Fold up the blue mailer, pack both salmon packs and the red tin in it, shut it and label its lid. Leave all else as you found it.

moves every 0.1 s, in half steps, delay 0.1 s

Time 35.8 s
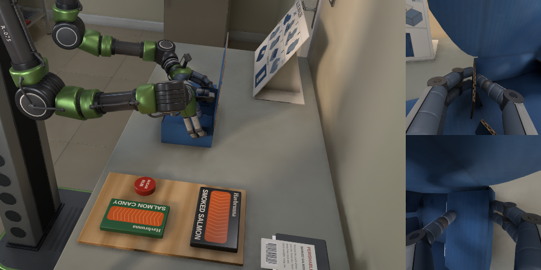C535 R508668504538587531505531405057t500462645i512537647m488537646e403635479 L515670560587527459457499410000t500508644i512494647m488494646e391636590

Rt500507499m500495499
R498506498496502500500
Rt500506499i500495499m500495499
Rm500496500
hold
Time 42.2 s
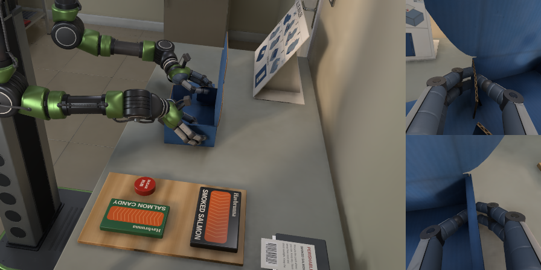C535 R510676499579561493491501400005t500489644i512511645m488512645e379636481 L515670561587527459458500409000t500508644i512493646m488494646e391636590

R500494504500498500500t500498500i500501500m500502500 L496508486506480517500t500501500i500499500m500499500
R500488504500498502500t500497500i500503500m500503500 L493504479511460539500t500502500i500497500m500497500
R496488502500496504500t500496500i500504500m500504500 L491496475513448553500t500503500i500497500m500496500
R492488501499494506500t500491501i500508500m500508500 L489486473513446557500t500508500i500491500m500491500
R490490499499492506500t500489501i500511500m500510500 L486480471510454551500t500518500i500481499m500482500
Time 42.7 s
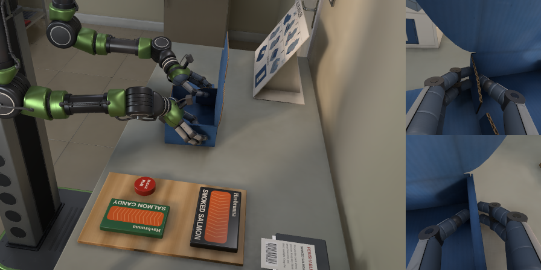C535 R510675500576564494492501400012t500486644i512515646m488516646e379637481 L514672558586546475473498404003t500511645i512490647m488491646e386636591

Ri500509501m500508501 L488482469509468543500t500524500i500472498m500476500
Rt500494501 L490490467506482533500t500518500i500480499
L488496465503492526500i500490500m500488500
L486496482501496522500
Rt500499500 L482494514501498522500t500501501
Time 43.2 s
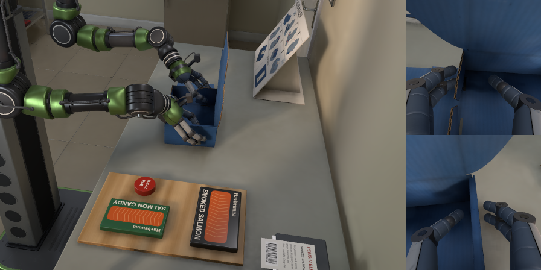C535 R509674500574567497496500400033t500475646i512525647m488525647e380637481 L512670552571570497495500400052t500535645i512464646m488467646e390636594

L475492543501500522500
L463492561501500520500
L444496555501500520500
L426498536501500520500
L426502507501500520500
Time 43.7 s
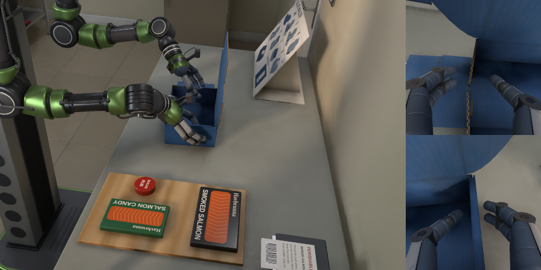C535 R509674500575567497496500400034t500474646i512525647m488525647e380637481 L506669559560580497496500400054t500536646i512465646m488465646e389636593

L447502482502500516500
L468502458501500510500
L482502440501500506500
L487482445500500504500
L490448469
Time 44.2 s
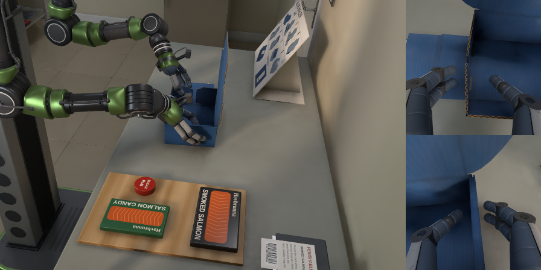C535 R509674500575567497496500400034t500474646i512525647m488525647e380637481 L495669555551586498496500400054t500536646i512465646m488465646e385636595

L494428499
L499432522
L506452546
L513470573
L513482575
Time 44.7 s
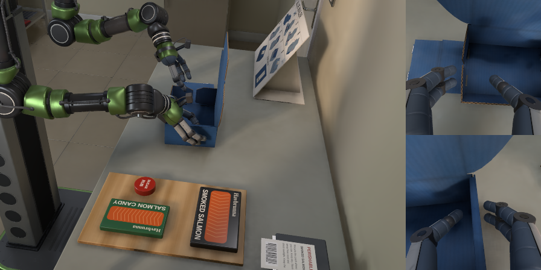C535 R509674500575567497496500400034t500474646i512525647m488525647e380637481 L495658555550586498495500400054t500536646i512464646m488465646e388636594

L508490551
L503496524500500500500
hold
hold
hold
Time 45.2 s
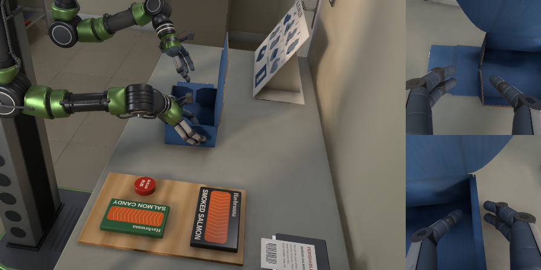C535 R509674500575567497496500400034t500474646i512525647m488525647e380637481 L497656564550587497495500400054t500536646i512464646m488465646e388636592

hold
hold
R498500498
L500500500
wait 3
R500500498t500504500i500495500m500495500 L509490523494508501500
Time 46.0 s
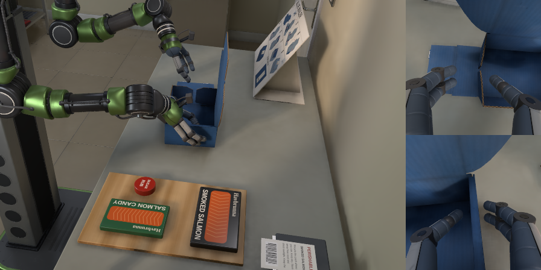C535 R509675500575567497496500400034t500474646i512525647m488525647e380637481 L497657564550587498495500400054t500536646i512464646m488465646e389636592

R500498496500498500500t500505500i500494500 L522484546486516502500
R501498496t500505500m500494500 L532480564482520500500
R503498496t500505500i500494500m500494500 L535482570480520501500
Rt500505500i500494500m500494500 L535484572482518498500
Rt500505500i500494500m500494500 L535488572482516498500
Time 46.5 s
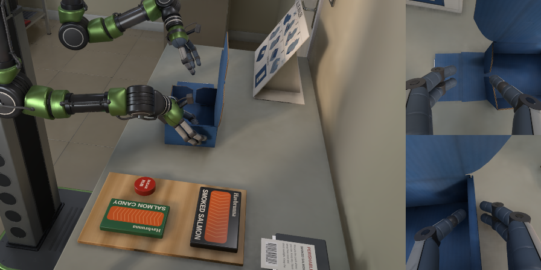C535 R509675499575567497496500400021t500480646i512518647m488518647e381637481 L502654574548586483484490402054t500536646i512464646m488465646e396637591

Rt500505500i500494500m500494500 L535494572484514498500
R496500499t500505500i500494500m500494500 L538498574484514498500
R496500497504500500500t500505500i500494500m500494500 L540504580485512496500
R494500497510502499500t500505500i500494500m500494500 L543508585485510494500
R491500495516504498500t500505498i500495498m500495498 L543514585485510490500
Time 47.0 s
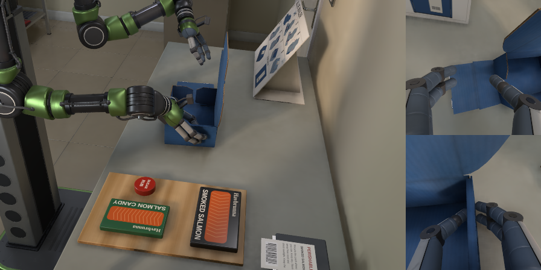C535 R509674499575567498496501400007t500486646i512511647m488511647e381637481 L511653589548582468474478406054t500536646i512464646m488465646e410636594

R489500493522506499500t500516492i500488494m500487494 L541518584487508490500
R489500491526508499500t500526484i500481489m500480488 L536522574489508489500
R489498491528510498500t500529482i500479488m500477487 L530524563491506489500
R489498491528510497500m500476487 L522526544493504491500
R487498492528510497500i500480490m500476488 L511528527495502495500
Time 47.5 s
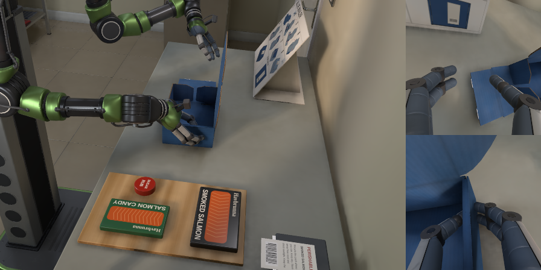C535 R508675498575566505491517402003t500488644i512508646m488510646e378636482 L519658605551574457466471410054t500536646i512464646m488465646e421634602

R489500489528506497500t500527484 L503534512498500502500
R493500489526504497500 L500538504501500506500
R497500490524502497500 L500544500501500510500
R497500492520500498500 L500546498501500510500
L500534498501500508500
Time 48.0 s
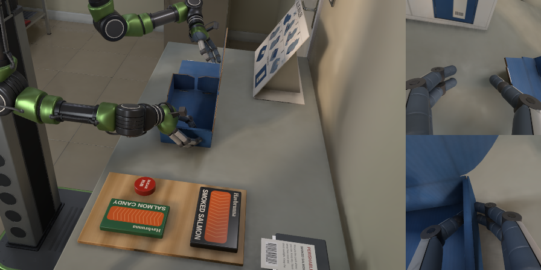C535 R506675496577563514488535407003t500489644i512508646m488510646e376636483 L520666607549575456466469411054t500536646i512464646m488465646e424633605

L498518498
L498504498502500502500
R498498498
hold
hold
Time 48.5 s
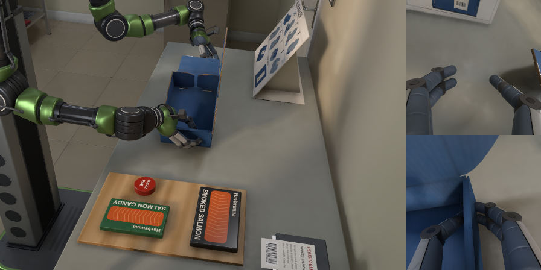C535 R506675496577562516489538408003t500489644i512508646m488510646e376636483 L520669607547577456467469411054t500536646i512464646m488465646e425633605

hold
R500498500500500500500 L486498488500496500500
R500496502496500502500 L475496475500494500500
L474488471
R498496500494500503500 L483476474500498498500
R498498500494500501500 L491464479500500496500
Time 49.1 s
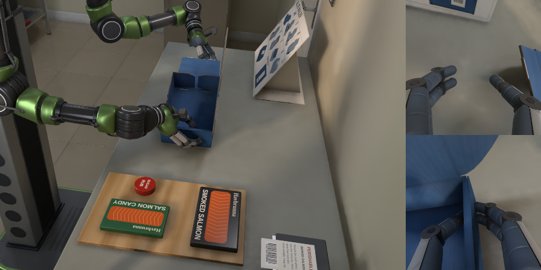C535 R506675496576563515488537408003t500489644i512508646m488510646e377636483 L518669604548577458470469410054t500536646i512464646m488465646e421634602

R499498504490500501500 L496456480
R499498510484500502500 L497452472500500500500t500501499
R498498512476500503500 L495452462500500504500
R498496514468500502500 L494458448501500506500t500502499
R498496516464500502500 L493466440501500508500t500502500
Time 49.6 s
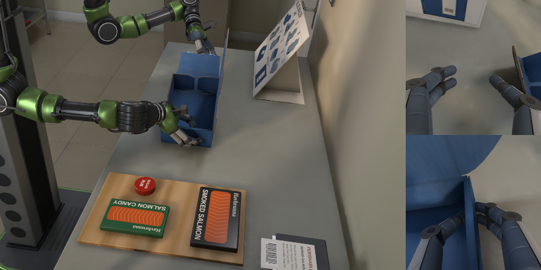C535 R507675497575565509488528405003t500489644i512508646m488510646e376636482 L517660599548577457469469410053t500535645i512464646m488465646e419635600

R500496518460498503500 L492478435501498510500
R500498516462498503500i500478489 L491484431501498512500
R500498512472500503500 L490482417502500514500
R499498506486500502500 L488476405502500516500
Rt500526485i500476487 L487480395502500516500
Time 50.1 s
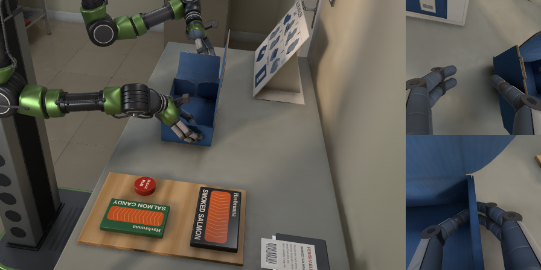C535 R507675499574567492488502401003t500489644i512510647m488509646e377636481 L515655586542580458472467410055t500537645i512464646m488465646e417635597

L487488395502500516500
L488496405500500516500
L490504417500500514500
L491518427
L491534431t500501501
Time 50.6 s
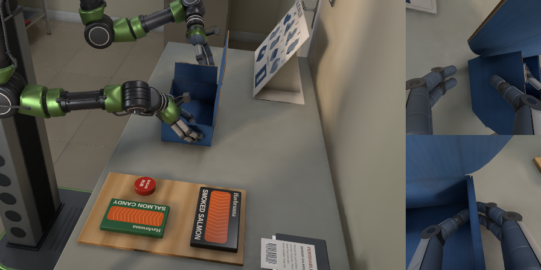C535 R507675500574567491487500401003t500489644i512510647m488509646e377636481 L513653565532586459476466409053t500535645i512464646m488465646e417635593

L493554440496502500500t500504501
Ri500477488m500475486 L494566450494502501500
L498562466498500500500t500504501
L501554478508498499500
L501546492518494496500
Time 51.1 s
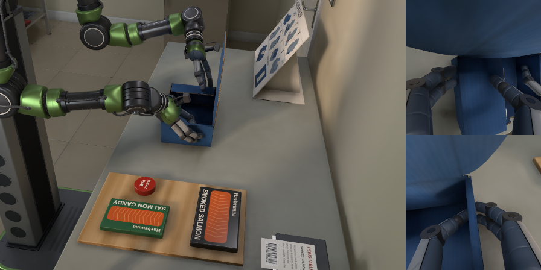C535 R507675499574567491488500401003t500489644i512509646m488510647e377636481 L512664554530585457476463410054t500536646i512464646m488465646e414636591

L496544499522492497500i500502500
L494532501518492498500t500496499m500503500
Lt500493499i500504500m500504500
Li500504500m500504500
L498502502t500494499i500505500m500505500
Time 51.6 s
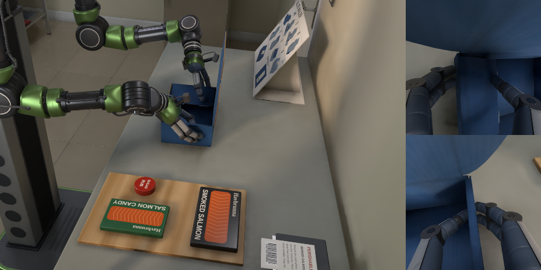C535 R507675499574567491488500401003t500489644i512509646m488510647e377636481 L512671553533589469480474406054t500536645i512464646m488465646e411636591

hold
hold
Lt500497500m500503500
Rt500525486 Lt500498500i500502500m500502500
L496504500506496499500t500496499i500504499m500504499
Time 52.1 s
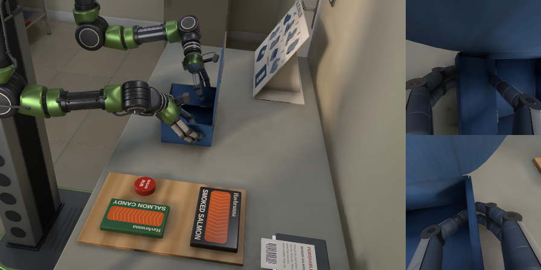C535 R507675499574567491488500401003t500489644i512509646m488510647e377636481 L512671553533589469480475405051t500534645i512465646m488466646e411636591

L492508499520486496500
L490512499533480492500t500495499i500505499m500505499
L492510499541478491500
L496510500543478491500i500505500m500505500
L500510500543480491500t500498501m500505500
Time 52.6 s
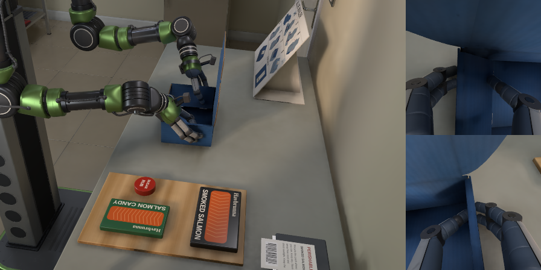C535 R507675500574567491488500401003t500489644i512509646m488510647e377636481 L511673553539592490490493401045t500530644i512468646m488469646e407637590

L502510502543480491500t500497501i500504500
L504510500541480491500t500496500m500504500
L504506500533484492500t500496500i500503500m500504500
Lt500496500i500503500m500504500
Lt500496500i500504500m500505500
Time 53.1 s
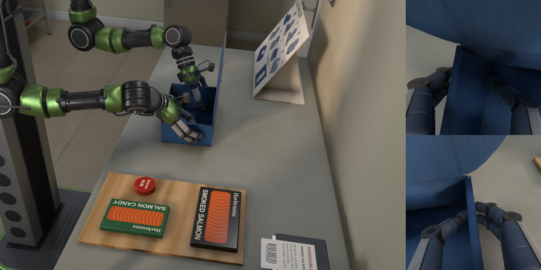C535 R507675500574567491488500401003t500489644i512509646m488510647e377636481 L512675554544588521503521402037t500527645i512472646m488473646e407637589

Lt500495499i500505499m500506499
Lt500494499i500506499m500507499
Lt500493499i500507499m500508498
Lt500493499i500507499m500508498
Lt500493498i500508498m500510497
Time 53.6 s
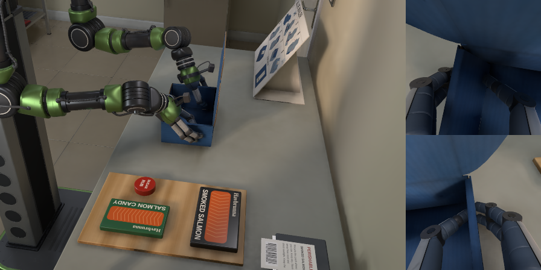C535 R507675499574567491488500401003t500489644i512509646m488510647e377636481 L512675554544587523504523403031t500523645i512475646m488475646e407637589

Lt500493498i500509498m500511497
Lt500492498i500510497m500512497
Li500510497m500510497
Lt500497500i500507499m500508499
L496498499t500495499i500511498m500512497
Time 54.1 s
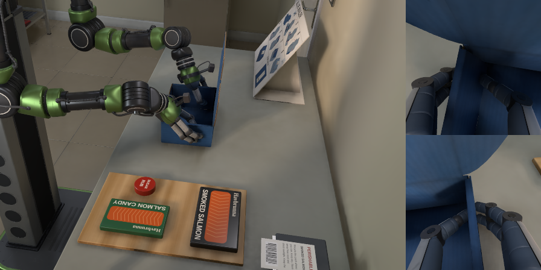C535 R507675499574567490487500401003t500489644i512509646m488510647e377636481 L512675555544587523504523403023t500518644i512478646m488478646e407637589

L496498502t500493498i500512497m500513496
L497496504t500490497i500514496m500516495
Rt500524487m500474485 L497496506498500500500t500489496i500514495
L497494506494502499500t500488496i500514495m500516495
L497494506490506497500t500486495i500514495
L497494508483508496500i500514495
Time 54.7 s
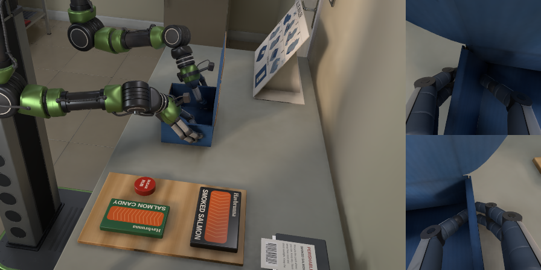C535 R507675499574567491488500401003t500489644i512509646m488510646e377636481 L512675556544587521504521402020t500518644i512481645m488481646e406637589

L497492508477510495500t500484494i500515495m500515494
L495492511475512495500
L495494511473514495500t500482493i500515495m500516494
L495496509473514497500
L497496508475514497500t500480491
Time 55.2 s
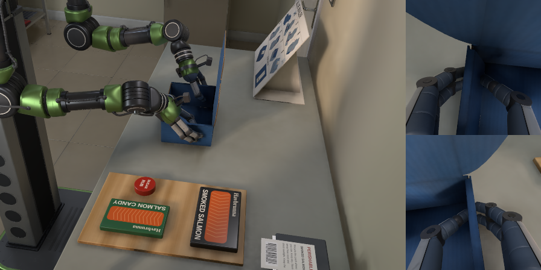C535 R507675500574567491488500401003t500489644i512509646m488509646e377636481 L512674557548588503496505400017t500519645i512484645m488484644e402637591

L497496506476514499500t500478490i500514494m500515495
L499496504478512501500
L499498504482510500500t500476489i500514494
L498498502i500515494m500515494
L498498500494504501500
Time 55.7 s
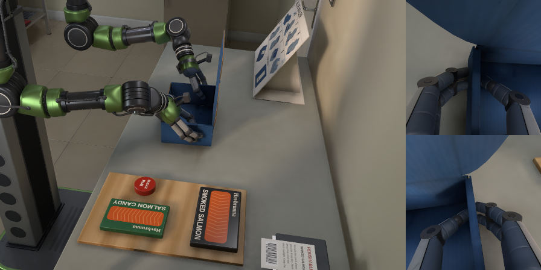C535 R507675500574567491488500401003t500489644i512509646m488509646e377636481 L512673558547587485488490401010t500515644i512487643m488487643e402637591

Lt500479490i500516494m500516494
Li500516493m500516494
L498498498i500517493m500517494
L498498498500500498500m500516494
L501500496503496475500t500486494i500512495m500512496
L505502493507490445500t500490496i500509497m500509498
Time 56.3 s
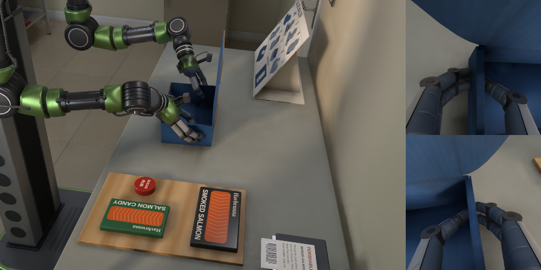C535 R507675499574567491488500401003t500489644i512509646m488509646e377636481 L511673558547587483487488402004t500511643i512490643m488490643e402637591

L507504491509486428500t500492497i500507497m500507498
L505502493511486428500t500494498i500506498m500506499
L503504496509490446500t500496499i500506498m500506498
L500508498506494469500t500497499i500505498
L500512498t500498499m500506498
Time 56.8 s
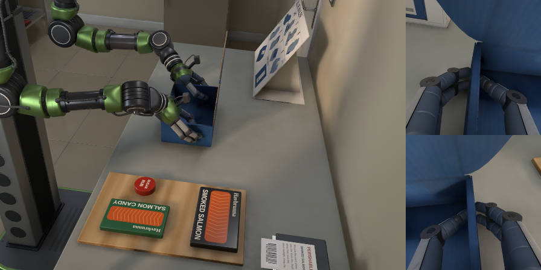C535 R507674499574567490487500401003t500489644i512509646m488509646e377636481 L514674557578562493492499400005t500511644i512488645m488488644e387636593

L498520498499498494500t500496499i500507498m500508498
L498528498m500507499
L498538498
L498542498t500493497i500504499m500505499
hold
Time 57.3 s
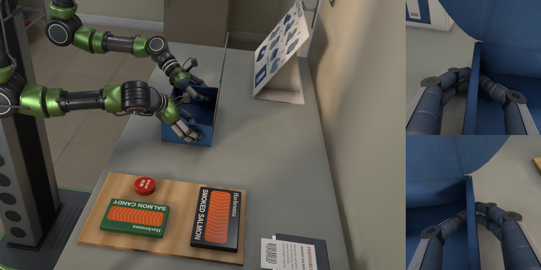C535 R507674499574567490487500401003t500489644i512509646m488509646e377636481 L514676557581559495493500400005t500511644i512489645m488488645e386636594

Lt500492497i500505499m500506498
hold
hold
hold
L500516496499502492500t500495498i500503499m500504499
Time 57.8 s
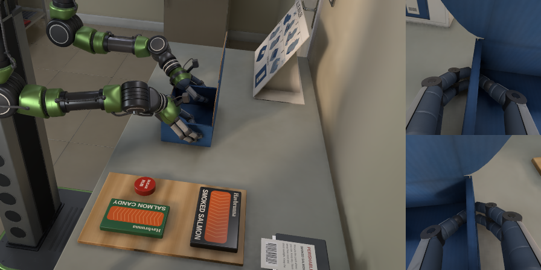C535 R506674499574567491487500401003t500489644i512509646m488509646e377636481 L514677557578562495494500400005t500511644i512489645m488489645e387636593

L502502498500502498500t500499500i500501500m500501500
L510490499500506496500t500501500i500499500m500499500
L516478500501508494500t500503500i500498500m500498500
L516460500500510498500t500504500i500497500m500497500
L506442499501508508500t500506500i500495500m500495500
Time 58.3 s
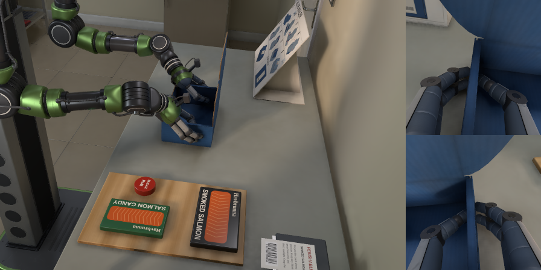C535 R507675499574567491487500401003t500489644i512509646m488509646e377637481 L515676557577564493491500400009t500512644i512487646m488486646e389636593

L494420499502506536500t500510501i500490500m500490500
R498498500500498500500 L482408500507502560500t500509501m500492500
R506500497500490500500 L470422506508496564500
R514500496500482500500 L457450509509488553500
R522500497500472500500 L439476510505474540500t500502500
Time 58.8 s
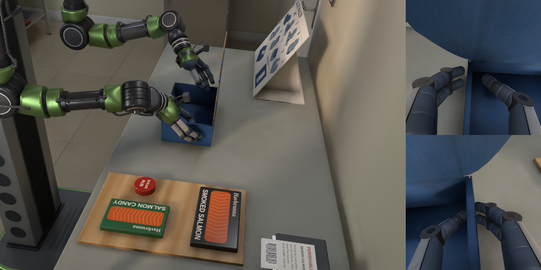C535 R507674500574567492489500401003t500489644i512509646m488509646e378636481 L514661557559581492487499401029t500523645i512477646m488477646e400637591

R526498499500464500500t500524487i500476487 L420488506502460528500
R530498500500456500500 L400496506500440518500
R532498500500452500500 L384500505500424512500
R535498504500452500500 L374500506499410506500
R535498506500452500500 L370500504498404500500
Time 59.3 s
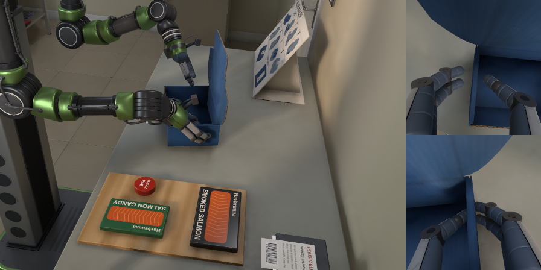C535 R513675500574567511515500401003t500489644i512509646m488509646e388637481 L497659559540591508519501402032t500525645i512476646m488477646e393636593

R533498510500450500500 L400498505498426498500
R532498512500450500500 L444498503500456496500
R530498514500452500500 L478498503
R528500515500456502500
R522498515500460502500
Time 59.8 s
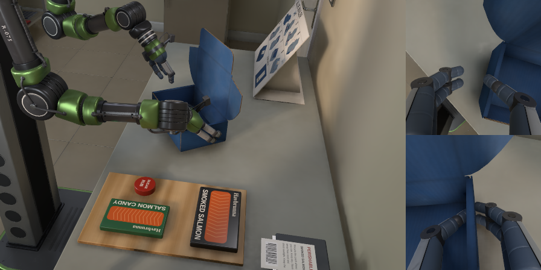C535 R520675502566567536548500412003t500488644i512509646m488509646e406635479 L479659560532591525561500421032t500525645i512476646m488477646e380634604

R516498514500466500500
R509498511500476500500
hold
hold
R498498500
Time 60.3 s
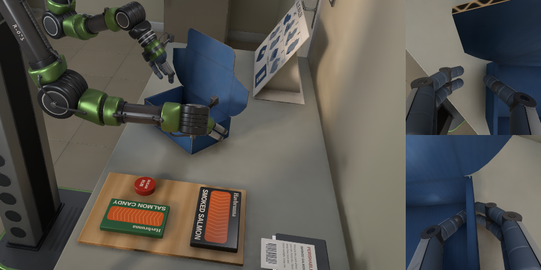C535 R523675505556567549566500425003t500488644i512509646m488509646e418631477 L479659560532591525561500421032t500525645i512476646m488477646e380634604

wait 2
Rt500515493i500485493m500484492
Rt500503499i500497499m500497499
R498500500t500499500i500501500m500501500
Rt500498500i500503500m500503500
Rt500497500i500503500m500503500
Rt500494500i500508500m500507500
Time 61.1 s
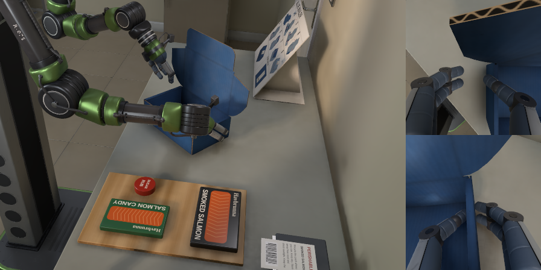C535 R523675505556567550566500425008t500486645i512511646m488511646e419631477 L479659560532591525561500421032t500525645i512476646m488477646e380634604

Rt500483500i500516500m500516500
Rt500477500i500523500m500523500
Rt500473500i500527500m500527500
Rt500473500i500528500m500529500
Rt500473500i500529500m500529500
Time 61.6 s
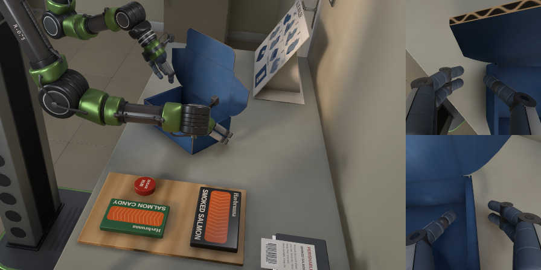C535 R523675505556567550566500425060t500459645i512536647m488536647e419631477 L479659560532591525561500421032t500525645i512476646m488477646e380634604

Rt500475501i500527500m500527500
Rt500483500i500519500m500519500
Ri500511499m500511499
Rt500497499i500505499
hold
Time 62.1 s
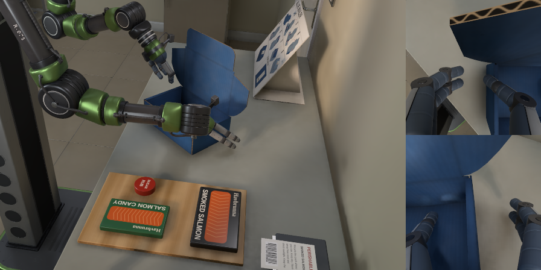C535 R523675505556567550566500425121t500430646i512568647m488568647e419631477 L479659560532591525561500421032t500525645i512476646m488477646e380634604

Rm500501500
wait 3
R498498500 L498496500
R498488500e500490500 L498488500e502490498
R498474500e500474500 L498474500e502476498
R498456500e500458500 L498458500e502460498
R498442500e500450500 L498442500e504452498
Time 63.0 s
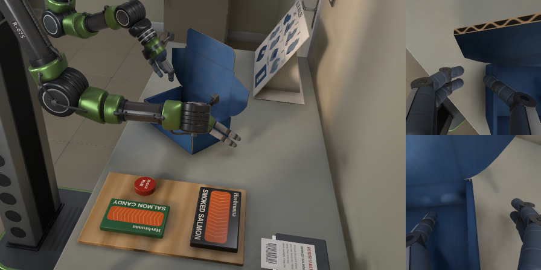C535 R523672505556567549566500425122t500430645i512569647m488570647e419630477 L479656560532591525561500421032t500525645i512476646m488477646e380632604

R498436500e500448500 L498436500e504448498
R498438500e500446500 L498438500e504448498
R498442500e500446500 L498444500e502446498
R498446500e500446500 L498446500e500446498
R498444500e500446500 L498444500e502446498
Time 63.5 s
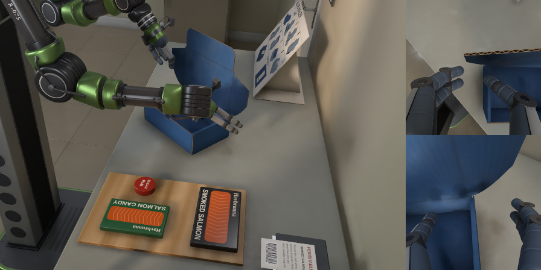C535 R523660505556567549566500425122t500430645i512569647m488570647e419619477 L479644560532591525561500421032t500525645i512476646m488477646e381622603

R498446500e500446500 L498444500e500446498
R498444500e502446500 L498444500e500446498
R498444500e502446500 L498446500e500446500
R498444500e502446500 L498446500e500446500
R498450500e502446500 L498450500e500446500
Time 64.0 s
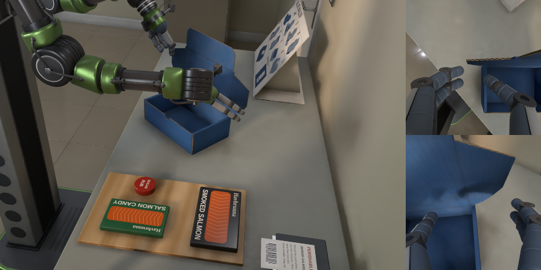C535 R523649505556567549566500425122t500430645i512569647m488570647e419608477 L479633560532591525561500421032t500525645i512476646m488477646e381611603

R498460500e502446500 L498460500e496446502
R498476500e502462500 L498476500e496462502
hold
hold
R498496500
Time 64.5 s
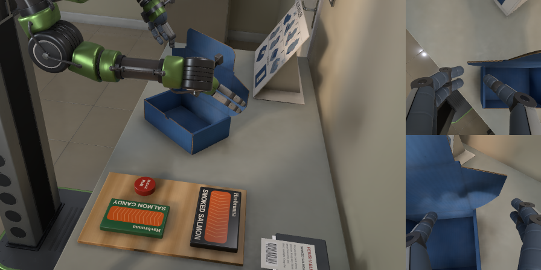C535 R523643505556567549566500425122t500430645i512569647m488570647e419599477 L479627560532591525561500421032t500525645i512476646m488477646e380601604

hold
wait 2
R497504472505524509500
R495510444511548521500
R494514422514566529500
R494514416516572530500
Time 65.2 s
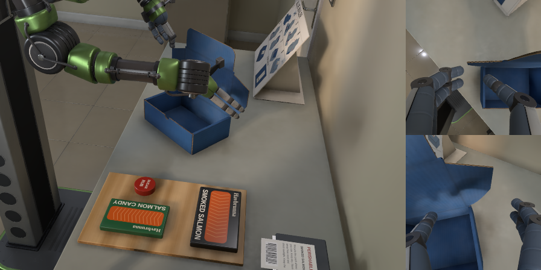C535 R523644500558569543554507416122t500430645i512569647m488570647e416599476 L479626560532591525561500421032t500525645i512476646m488477646e380601604

R493516414516572530500
R493516414516572528500
R495516414514570529500 L498498500
R495516414514568529500
R497516414513568527500
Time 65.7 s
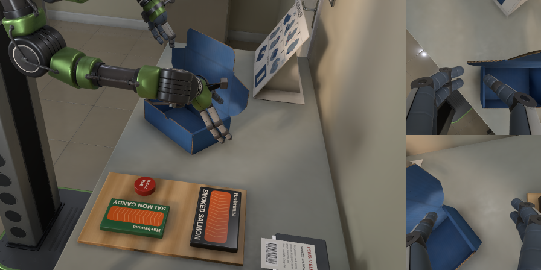C535 R522648481558579521502524403122t500430645i512569647m488570647e408602476 L479626560532591525561500421032t500525645i512476646m488477646e380601604

R495516414513568527500
R495516414513566527500
R497516412513566527500
R499514411513566527500
R499516411513566527500
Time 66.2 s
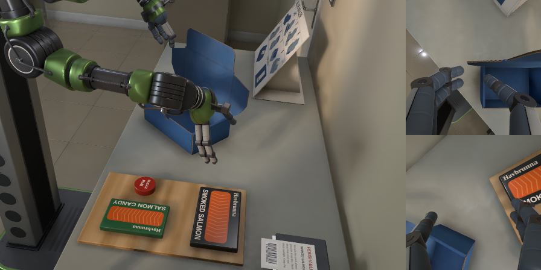C535 R522652462547588503452528417122t500430645i512569647m488570647e406602475 L479626560532591525561500421032t500525645i512476646m488477646e380601604

R497516414513568527500
R497516414513568527500
R497514412514570529500
R497516412516570528500
R499514411516572528500
